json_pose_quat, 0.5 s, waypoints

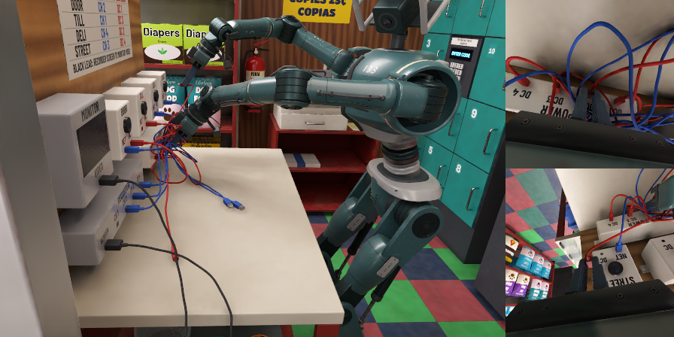R 651 -214 252, 57 -1 -82, 2 100 0, 11. L 690 -10 86, 66 -1 -75, 1 100 0, 11. Base. Camera 517 1041 456, -8 -92 -38, -100 7 4
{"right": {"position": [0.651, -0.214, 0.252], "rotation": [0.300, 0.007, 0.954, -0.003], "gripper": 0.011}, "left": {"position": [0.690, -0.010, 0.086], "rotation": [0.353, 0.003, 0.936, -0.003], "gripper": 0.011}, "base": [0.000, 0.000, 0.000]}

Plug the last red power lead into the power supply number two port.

{"right": {"position": [0.651, -0.215, 0.252], "rotation": [0.299, 0.007, 0.954, -0.004], "gripper": 0.000}, "left": {"position": [0.702, -0.011, 0.086], "rotation": [0.356, 0.003, 0.934, -0.004], "gripper": 0.000}}
